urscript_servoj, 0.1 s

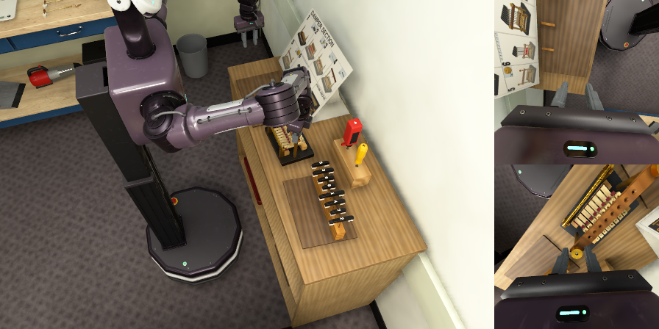R joints 111 19 -130 94 -56 17 -156, 502 -106 155, 0 -1 -100, 65 76 0, 31. L joints 130 62 -130 109 -81 16 -135, 447 334 260, 0 0 -100, -100 -6 0, 33. Torso joints 841. Base. Camera 149 -869 1229, 11 54 -83, 96 -26 -4
servoj([1.9349, 0.3299, -2.2619, 1.6430, -0.9856, 0.2986, -2.7215]) # right
rq_move(184) # right
servoj([2.2737, 1.0743, -2.2745, 1.8964, -1.4069, 0.2729, -2.3486]) # left
rq_move(178) # left
set_torso([0.841])
set_base([0.000, 0.000, 0.0000])

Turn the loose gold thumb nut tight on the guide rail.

rq_move(231) # right
set_base([0.000, 0.000, -0.0002])
